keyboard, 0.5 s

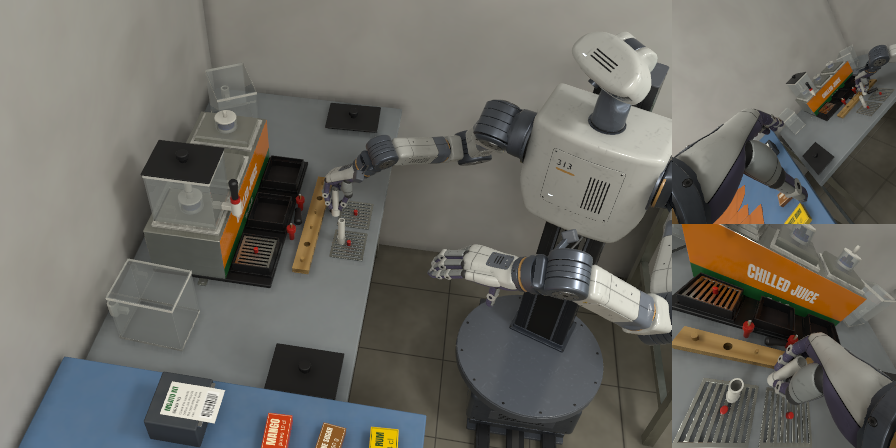R 8 1448 1432, -9 98 -18, -90 0 44, 10, tips 14 33 124, 24 58 125, 6 58 126, -10 42 57, -22 41 52. L 244 1069 859, -31 93 19, 80 36 -48, 96, tips 15 12 123, 21 -106 124, 4 -106 125, -13 -107 122, -28 -104 102. Base. Camera 1527, 0 73 68, 100 -1 0

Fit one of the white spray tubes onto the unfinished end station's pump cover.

R> a66 r65 w58 i3 e5 x10 middle 0 -1 -1 ring 0 1 -1
